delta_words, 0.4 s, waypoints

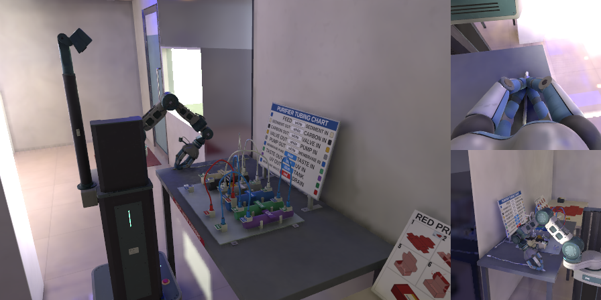R -295 705 1826, -67 72 -20, 29 49 82, 3, tips 0 -8 159, 11 0 160, 0 14 157, -13 0 158. Base. Camera 728, -1 32 95, 100 2 0

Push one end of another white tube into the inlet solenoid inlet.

R right 4 up 67 tipaway 1 ccw 7 tipright 21 close 3t500509495i487500493m500493497r509500496
